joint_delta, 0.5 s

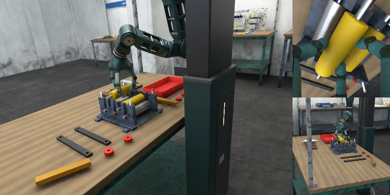R joints -66 -20 135 -36 -94 -125, 219 155 123, 0 0 -100, -100 -2 0, 51, tips 0 -33 153, 30 17 153, -29 17 153. Torso joints 823. Base. Camera -447 728 411, 63 -68 -36, -75 -65 -9

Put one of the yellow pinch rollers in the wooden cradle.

R546538552489421454485t500532485i482489493m518490493 B500500500
